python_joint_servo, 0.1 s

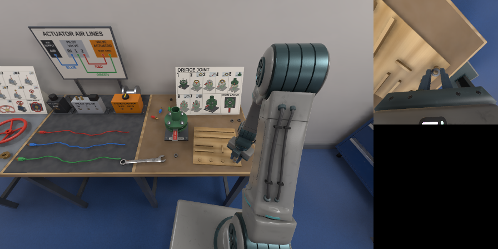R joints -5 31 -10 133 19 17 14, 420 -26 40, 0 1 -100, -60 -80 0, 23. Torso joints 533. Base. Camera 2 161 740, 65 10 -75, 14 -99 0
arm.servo_j([-0.082, 0.545, -0.178, 2.321, 0.335, 0.304, 0.249])
arm.gripper.move(0.023)
torso.move(0.533)
base.move(0.000, 0.000, 0.000)

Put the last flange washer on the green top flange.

arm.servo_j([-0.166, 0.496, -0.230, 2.295, 0.309, 0.384, 0.316])
arm.gripper.move(0.000)
